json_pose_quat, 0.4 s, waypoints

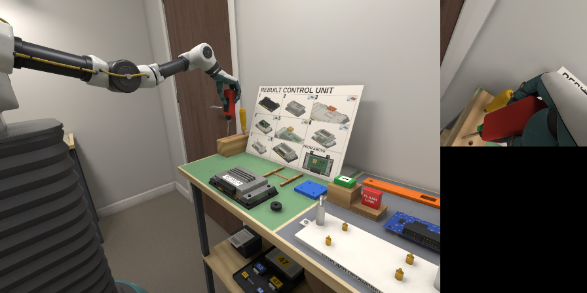R 743 -199 239, 5 -1 -100, 98 -18 5, 34, tips 2 23 122, 22 69 125, 3 75 126, -14 63 122, -28 65 109. Base. Camera 69 -874 356, 63 71 -32, 72 -68 -9
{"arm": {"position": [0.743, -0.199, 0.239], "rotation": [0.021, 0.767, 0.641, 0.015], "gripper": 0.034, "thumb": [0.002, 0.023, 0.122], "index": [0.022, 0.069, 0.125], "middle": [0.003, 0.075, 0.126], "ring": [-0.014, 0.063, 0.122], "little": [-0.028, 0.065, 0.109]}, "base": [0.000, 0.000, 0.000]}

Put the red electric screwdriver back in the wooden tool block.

{"arm": {"position": [0.742, -0.200, 0.237], "rotation": [0.021, 0.767, 0.641, 0.012], "gripper": 0.019, "thumb": [0.017, 0.073, 0.100], "index": [0.020, 0.039, 0.113], "middle": [0.004, 0.051, 0.117], "ring": [-0.013, 0.062, 0.122]}}
